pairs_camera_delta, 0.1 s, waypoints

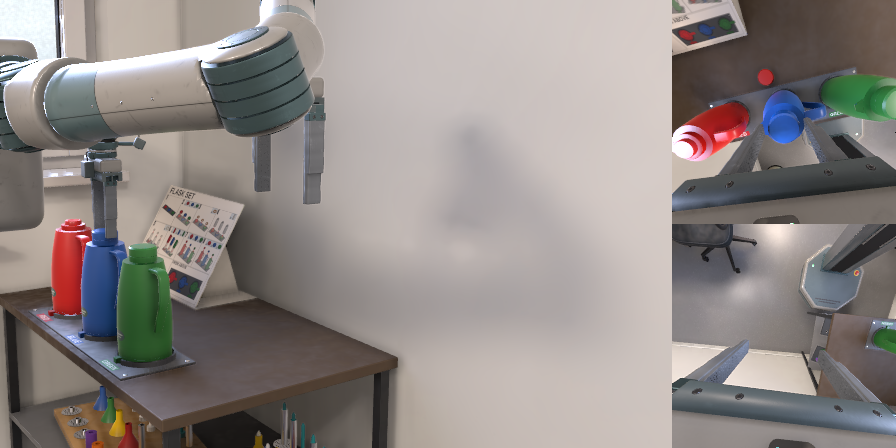R -74 -52 1224, -2 98 18, -58 -16 80, 128. L -527 12 1872, -2 98 19, 55 17 -82, 73. Base. Camera 626, 2 -98 -19

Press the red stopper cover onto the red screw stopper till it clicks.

R: position x=+1 y=+0 z=+1 rotation rx=+0.2 ry=+0.0 rz=+0.1 | L: position x=+2 y=-13 z=-1 rotation rx=-0.1 ry=+0.9 rz=+0.0 | base forward=+0 left=+0 turn_left=+0.0
